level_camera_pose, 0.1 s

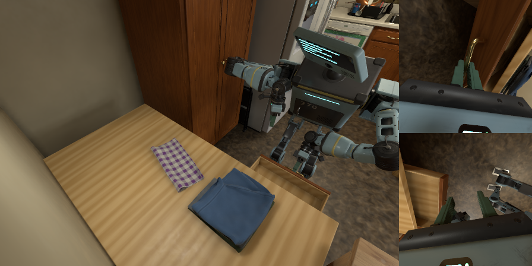R 385 715 834, -2 99 -10, 27 10 96, 50. L 501 914 640, -48 70 -53, -46 -71 -53, 10. Base. Camera 1644, -1 69 72, 100 2 0
R596679458498599490527510596050 L625729410452570447454429447010 B500500500

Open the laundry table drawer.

R596679459498599490527510596050 L629728414453570447454429447007
